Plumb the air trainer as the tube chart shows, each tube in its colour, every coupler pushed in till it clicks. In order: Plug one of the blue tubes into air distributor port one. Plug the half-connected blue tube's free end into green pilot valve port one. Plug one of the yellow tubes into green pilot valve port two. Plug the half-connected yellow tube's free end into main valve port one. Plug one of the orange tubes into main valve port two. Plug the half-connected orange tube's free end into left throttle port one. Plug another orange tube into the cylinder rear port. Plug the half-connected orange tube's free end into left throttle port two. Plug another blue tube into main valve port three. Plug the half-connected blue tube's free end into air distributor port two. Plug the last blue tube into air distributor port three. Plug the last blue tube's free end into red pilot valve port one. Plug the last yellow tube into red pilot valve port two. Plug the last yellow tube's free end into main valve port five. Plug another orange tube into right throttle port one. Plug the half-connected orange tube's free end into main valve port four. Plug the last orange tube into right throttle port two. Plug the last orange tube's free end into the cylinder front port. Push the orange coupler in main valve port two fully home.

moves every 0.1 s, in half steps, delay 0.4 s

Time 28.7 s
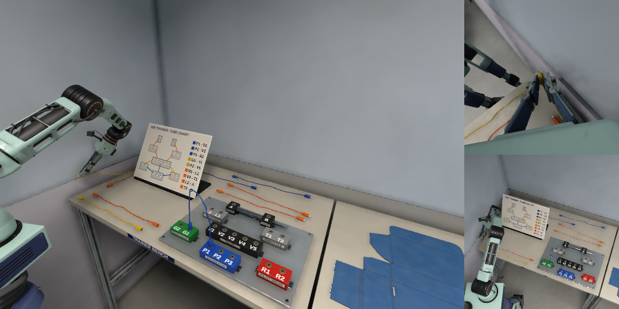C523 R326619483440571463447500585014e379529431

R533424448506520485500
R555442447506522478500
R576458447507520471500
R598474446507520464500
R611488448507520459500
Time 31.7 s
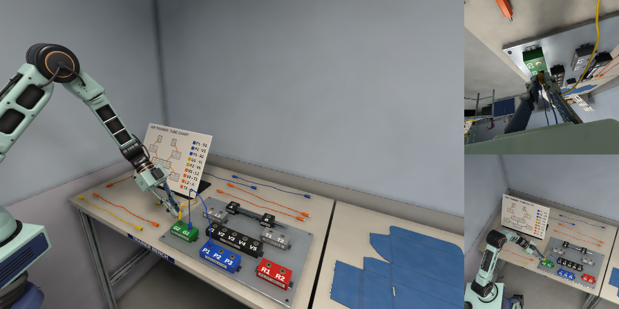C523 R451629418561570464550500587013e384503405

R498508501
R500514500
R500518500
R500516500
R500512500
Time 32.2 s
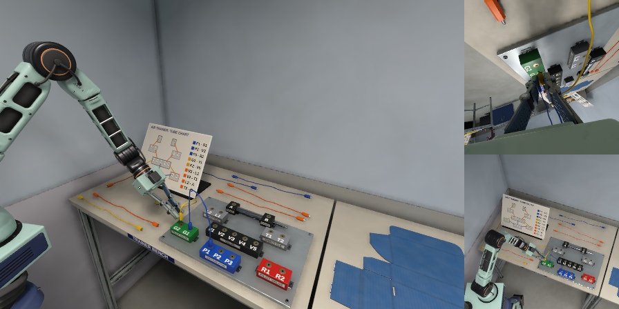C523 R451630418566570472550487586013e383503405

R500510500
R500510500
R500514500
R500518500
R501520502
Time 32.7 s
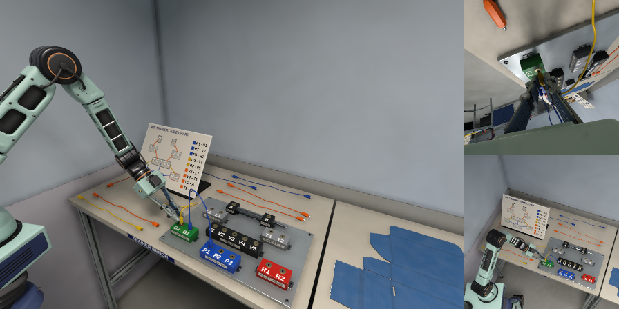C523 R451634418566570472550487586013e384505408

R499524503501500502500
R498524501
R499514503
R499508503
R499500503
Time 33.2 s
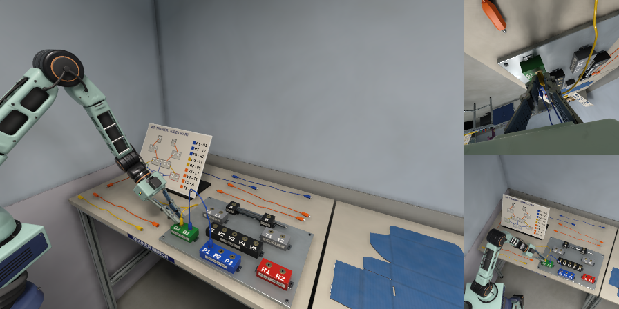C523 R451636418567568471550487586013e385507410

hold
R501500502
hold
hold
R501500502500500500515
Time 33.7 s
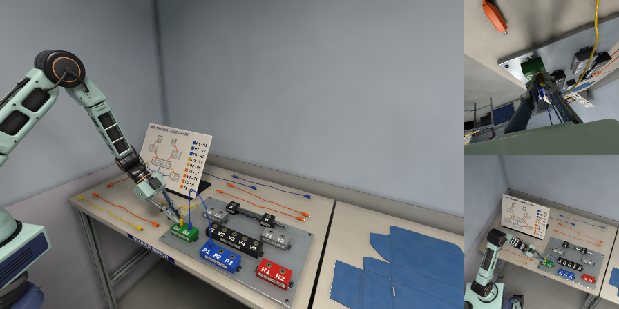C523 R451636418566569472550487586013e385507409

hold
hold
hold
R499500498
hold
R495492503
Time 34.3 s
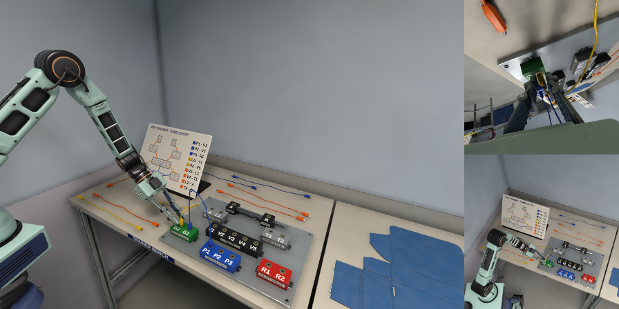C523 R451636418566569472550487586028e385507410

R483480507
R471462514501498502500
R460448522502498504500
R455454543508500514500
R456476577517498532500e501470452
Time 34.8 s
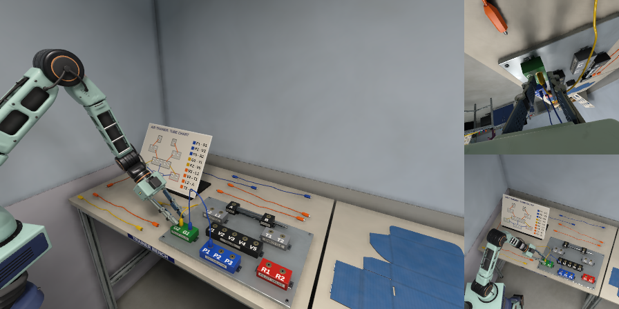C523 R450634419566569472550487586028e383505409

R461494604525492546518
R469508609526490552500
R474520606524484555500
R478532601521478555500e597544469
R479536587521474555500
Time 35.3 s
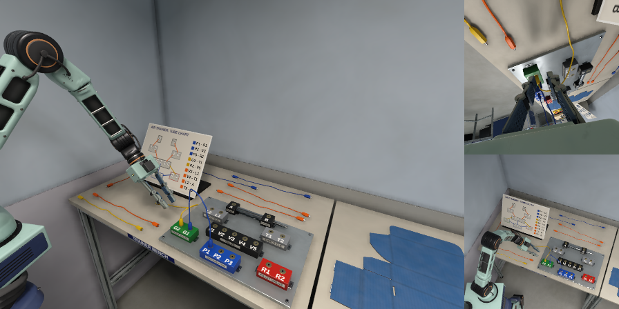C523 R438626435551585483550487586030e380497398

R480534568518472557500
R480522547517474559500
R479508528516480562500
R478496510515484565500e593606453
R478490498516486566500
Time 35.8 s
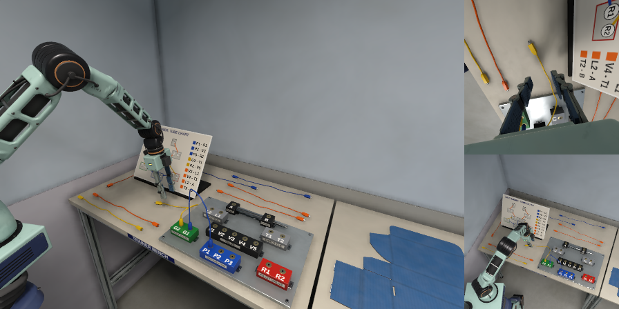C523 R431633460503600505536494593046e404510391

R481498490513486561500
R481514490509488554500
R484528493507492542500
R493540495503496526500
R496532497501498511500
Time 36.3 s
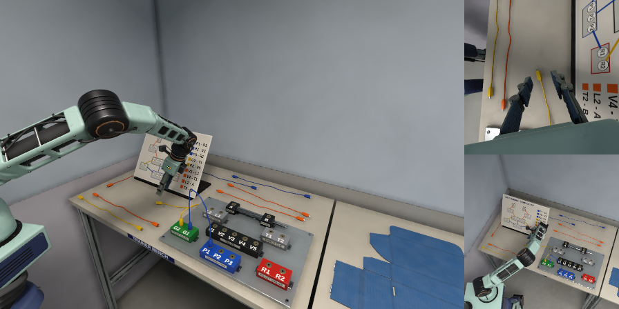C523 R425632462447584513523499597046e426537382

R497516499
hold
hold
R500506500500500500482
R497512499
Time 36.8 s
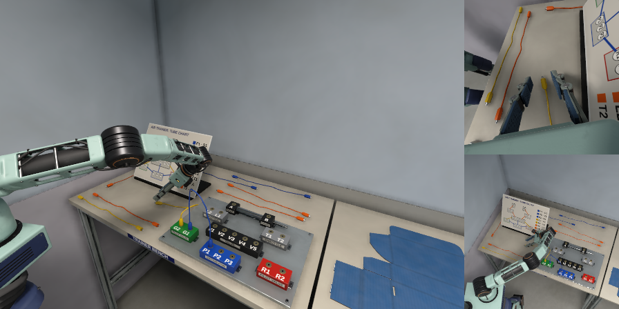C523 R423639462430570513519500598046e430553384

R497520499499500498500
R497528499
R498532501e504526500
R500532500e504528500
R500522500e501514502
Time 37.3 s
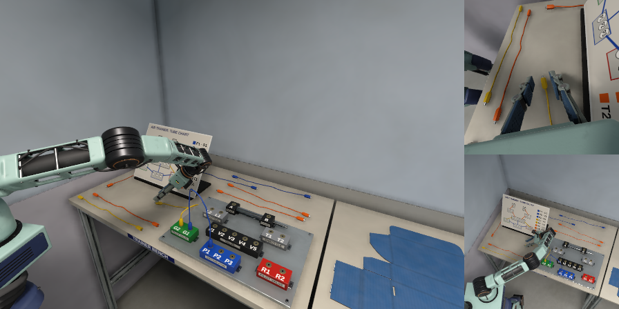C523 R423641461431571513519500598028e430554384

R500514500500502500478
hold
hold
R501504502
hold
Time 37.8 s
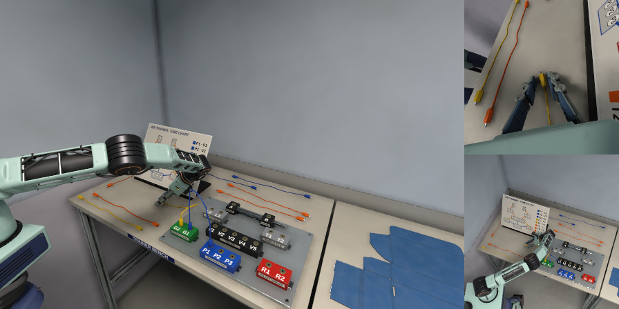C523 R422648461431571513519500598028e431558384

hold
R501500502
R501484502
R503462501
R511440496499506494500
